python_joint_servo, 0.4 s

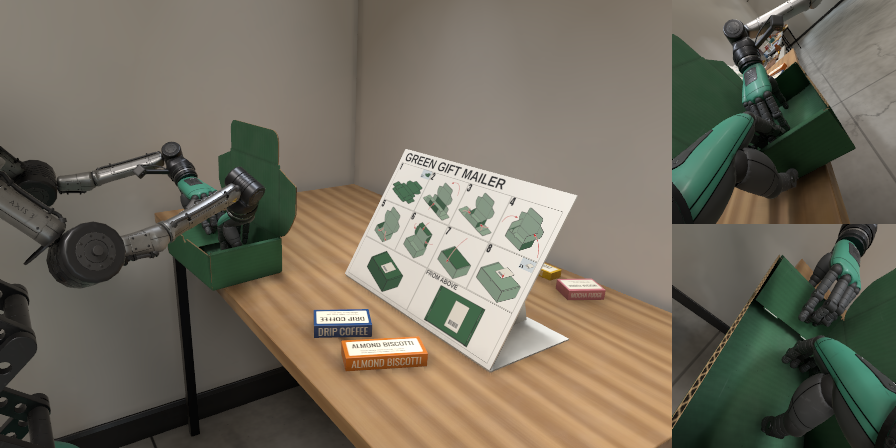R joints 44 13 -26 73 58 -82 -67, 558 -62 797, 10 0 -99, 5 100 1, 77, tips 14 2 124, 21 93 126, 4 94 125, -13 95 121, -28 96 106. L joints 36 19 -16 79 76 -81 -68, 536 96 822, 5 -31 -95, -13 94 -31, 49, tips 15 -31 124, 21 -100 126, 4 -89 125, -13 -88 121, -28 -90 109. Torso joints 240. Base. Camera 159 -1134 1265, 50 80 -32, 85 -53 1
right.servo_j([0.775, 0.221, -0.454, 1.282, 1.006, -1.435, -1.165])
right.gripper.move(0.077)
right.move_thumb(0.014, 0.002, 0.124)
right.move_index(0.021, 0.093, 0.126)
right.move_middle(0.004, 0.094, 0.125)
right.move_ring(-0.013, 0.095, 0.121)
right.move_little(-0.028, 0.096, 0.106)
left.servo_j([0.635, 0.335, -0.283, 1.379, 1.331, -1.421, -1.195])
left.gripper.move(0.049)
left.move_thumb(0.015, -0.031, 0.124)
left.move_index(0.021, -0.100, 0.126)
left.move_middle(0.004, -0.089, 0.125)
left.move_ring(-0.013, -0.088, 0.121)
left.move_little(-0.028, -0.090, 0.109)
torso.move(0.240)
base.move(0.000, 0.000, 0.000)

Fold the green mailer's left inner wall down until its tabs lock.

right.servo_j([0.775, 0.217, -0.466, 1.256, 0.990, -1.425, -1.170])
right.gripper.move(0.079)
right.move_thumb(0.015, 0.000, 0.124)
right.move_index(0.021, 0.093, 0.125)
right.move_ring(-0.013, 0.094, 0.122)
right.move_little(-0.028, 0.097, 0.106)
left.servo_j([0.805, 0.326, -0.538, 1.380, 1.012, -1.524, -0.934])
left.gripper.move(0.047)
left.move_thumb(0.015, -0.032, 0.124)
left.move_index(0.021, -0.103, 0.125)
left.move_middle(0.004, -0.088, 0.125)
left.move_ring(-0.013, -0.086, 0.121)
